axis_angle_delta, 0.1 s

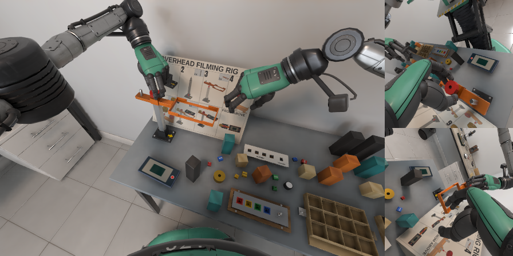R 425 -182 264, 33 3 -94, -1 100 3, 48, tips 15 16 124, 23 78 126, 6 79 125, -10 40 66, -21 40 59. L 543 78 243, -1 -1 -100, 86 51 -1, 30, tips 16 -24 124, 24 -70 125, 6 -69 125, -10 -41 59, -22 -40 54. Base. Head -5 46. Camera 115 -9 565, 63 -6 -78, -9 -100 1

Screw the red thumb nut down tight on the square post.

right position: 0.0 0.1 0.0; gripper: 4.8; thumb: 0.0 0.0 0.0; index: 0.0 0.0 0.0; middle: 0.0 0.0 0.0; ring: 0.0 0.0 -0.1; little: 0.0 0.0 0.0
left position: 0.0 0.1 0.0; rotation: 0.10 -0.01 0.99 5.0; gripper: 3.5; thumb: 0.0 0.2 0.0; index: 0.0 -0.2 0.0; middle: 0.0 -0.3 0.0; ring: 0.0 0.0 0.0; little: 0.0 0.0 0.0
base: 0.0 0.0 0.0
